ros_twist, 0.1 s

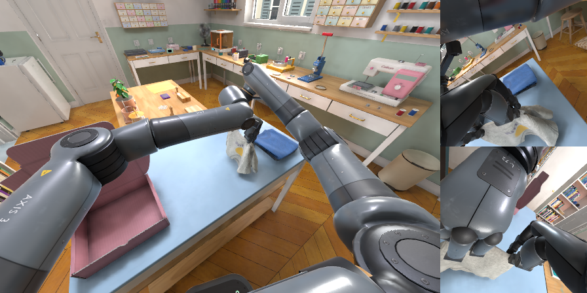R 651 -213 184, 1 0 -100, -15 99 0, 0, tips 13 39 123, 24 51 125, 6 45 63, -14 43 56. L 550 -261 186, -2 -1 -100, -48 88 0, 0, tips 15 -37 124, 24 -50 125, 6 -50 123, -13 -48 121. Base. Head -14 43. Camera 131 -21 579, 71 -18 -68, -25 -97 0

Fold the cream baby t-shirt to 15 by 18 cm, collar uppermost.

right_twist: {linear: {x: -0.014, y: 0.052, z: -0.038}, angular: {x: 0.00, y: 0.00, z: 0.00}}
right_gripper: {position: 0.000}
right_thumb: {thumb_x: 0.000, thumb_y: 0.000, thumb_z: 0.000}
right_index: {index_x: 0.000, index_y: 0.000, index_z: 0.000}
right_middle: {middle_x: 0.000, middle_y: 0.000, middle_z: 0.000}
right_ring: {ring_x: 0.000, ring_y: 0.000, ring_z: 0.000}
left_twist: {linear: {x: -0.015, y: 0.049, z: -0.034}, angular: {x: 0.00, y: 0.00, z: 0.00}}
left_gripper: {position: 0.000}
left_thumb: {thumb_x: 0.000, thumb_y: 0.000, thumb_z: 0.000}
left_index: {index_x: 0.000, index_y: 0.000, index_z: 0.000}
left_middle: {middle_x: 0.000, middle_y: 0.000, middle_z: 0.000}
left_ring: {ring_x: 0.000, ring_y: 0.000, ring_z: 0.000}
cmd_vel: {linear: {x: 0.000, y: 0.000}, angular: {z: 0.00}}
head: {pan: 0.00, tilt: 0.00}
